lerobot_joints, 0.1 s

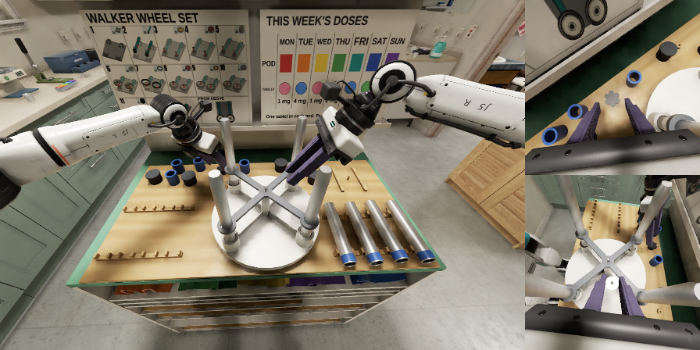R joints 94 48 -88 99 -67 67 -38, 484 -95 173, 4 55 -83, 100 -6 0, 28. L joints 85 30 -89 73 -100 63 15, 653 129 74, 36 -21 -91, -50 -86 0, 58. Torso joints 381. Base. Head -3 44. Camera 152 -4 494, 72 -3 -69, -5 -100 0
{"right_j1.pos": 94.0, "right_j2.pos": 48.0, "right_j3.pos": -87.6, "right_j4.pos": 99.2, "right_j5.pos": -66.6, "right_j6.pos": 67.5, "right_j7.pos": -38.4, "right_grip.pos": 22, "left_j1.pos": 85.3, "left_j2.pos": 29.6, "left_j3.pos": -89.0, "left_j4.pos": 73.3, "left_j5.pos": -99.9, "left_j6.pos": 63.3, "left_j7.pos": 15.2, "left_grip.pos": 45, "t1.pos": 380.9, "forward.pos": 0.0, "left.pos": 0.0, "turn_left.pos": 0.0, "pan.pos": -2.8, "tilt.pos": 43.9}

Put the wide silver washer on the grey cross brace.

{"right_j1.pos": 94.0, "right_j2.pos": 42.7, "right_j3.pos": -87.1, "right_j4.pos": 99.4, "right_j5.pos": -67.2, "right_j6.pos": 66.4, "right_j7.pos": -35.8, "right_grip.pos": 14, "left_j1.pos": 85.3, "left_j2.pos": 29.6, "left_j3.pos": -89.0, "left_j4.pos": 73.4, "left_j5.pos": -99.9, "left_j6.pos": 63.3, "left_j7.pos": 15.2, "left_grip.pos": 45, "t1.pos": 380.8, "forward.pos": -0.2, "left.pos": 0.0, "turn_left.pos": 0.0, "pan.pos": -2.9, "tilt.pos": 43.7}
